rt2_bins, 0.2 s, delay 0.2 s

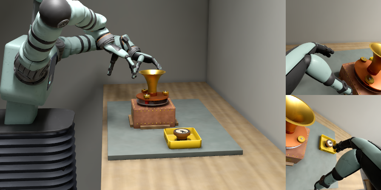R 396 -220 1074, 0 0 -100, 87 -50 0, 81, tips 12 -11 103, 20 89 104, 6 90 105. L 518 39 1033, -1 -81 -59, -100 -1 4, 81, tips 13 11 103, 20 -89 104, 5 -90 105. Base. Camera 349 -1661 1363, 8 97 -25, 100 -9 -1

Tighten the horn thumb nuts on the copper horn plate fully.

0 128 128 128 128 128 128 0 128 128 128 128 128 128 128 128 128 128 134 129 128 128 128 0 128 128 128 128 128 128 128 128 128 128 128 128
